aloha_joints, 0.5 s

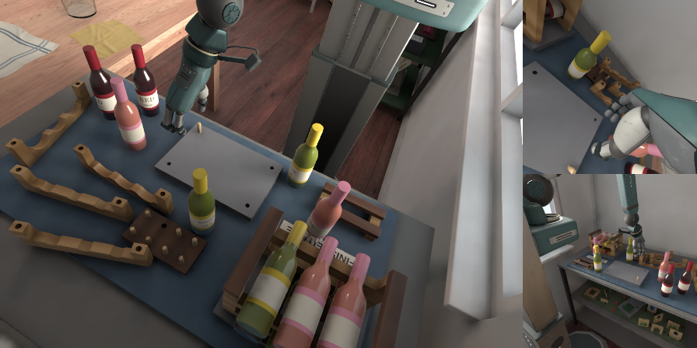R joints 27 51 115 -12 -24, 483 -213 971, -24 -15 -96, 97 -12 -23, 52, tips 15 12 125, 23 79 126, 6 79 125. Torso joints 870. Base. Camera 839 97 1427, -56 -19 -81, -49 86 13
[0.466, 0.899, 2.013, -0.218, -0.423, 0.54, 0.015, 0.012, 0.125, 0.023, 0.079, 0.126, 0.006, 0.079, 0.125, 0.870, 0.000, 0.000, 0.000]

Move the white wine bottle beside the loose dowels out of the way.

[0.263, 0.830, 1.746, 0.317, -0.762, 0.49, 0.015, 0.016, 0.124, 0.023, 0.077, 0.126, 0.006, 0.077, 0.125, 0.870, 0.000, 0.000, 0.000]
